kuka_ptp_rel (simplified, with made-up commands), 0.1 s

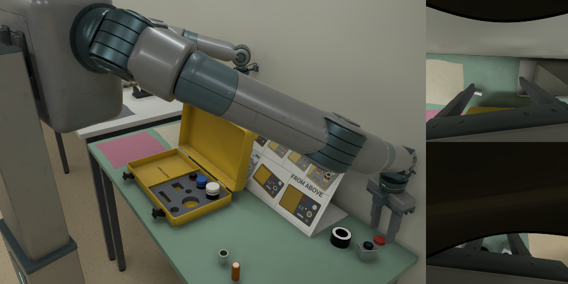R joints 53 53 -73 51 -102 60 -155, 635 -626 41, 9 -4 -99, -45 -89 0, 53. L joints 78 8 -95 59 83 -78 52, 722 28 176, 0 0 -100, 0 -100 0, 128. Torso joints 911. Base. Camera -258 -808 743, 62 63 -47, 71 -70 1

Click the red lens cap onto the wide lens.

R: PTP_REL {A1 -0.25, A2 -0.53, A3 0.02, A4 -0.96, A5 0.12, A6 -0.42, A7 -0.47}
